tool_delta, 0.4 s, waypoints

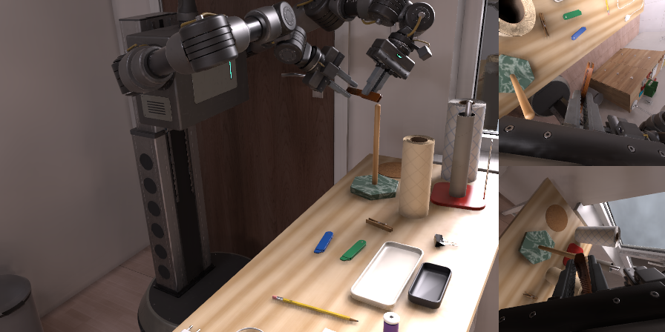R 244 333 1261, 75 64 19, 58 -76 27, 21. L 280 324 1184, -59 77 -26, -75 -64 -19, 7. Camera 1409, -3 39 92, 100 7 0

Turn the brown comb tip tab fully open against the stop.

R501505499500500507479 L501500500500500500493
